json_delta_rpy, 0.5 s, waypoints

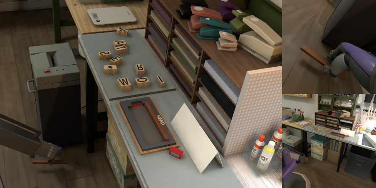R 573 139 67, 1 3 -100, 43 90 3, 15, tips 15 30 122, 24 60 122, 6 60 123, -8 28 65, -17 31 56. Base. Camera 218 -1209 1613, 43 66 -61, 87 -49 8

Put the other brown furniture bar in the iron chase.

{"arm": {"position": {"x": 23.9, "y": -14.4, "z": 93.5}, "rotation": {"roll": 0.4, "pitch": 0.0, "yaw": -20.1}, "grip": 0.00, "thumb": {"thumb_x": 2.0, "thumb_y": 19.1, "thumb_z": -7.0}, "index": {"index_x": -2.0, "index_y": -7.3, "index_z": -1.8}, "middle": {"middle_x": -0.8, "middle_y": -10.0, "middle_z": -4.2}, "ring": {"ring_x": -0.1, "ring_y": 0.1, "ring_z": -1.4}, "little": {"little_x": 0.4, "little_y": 0.1, "little_z": 0.6}}, "base": {"forward": 0.1, "left": 0.0, "turn_left": 0.0}}
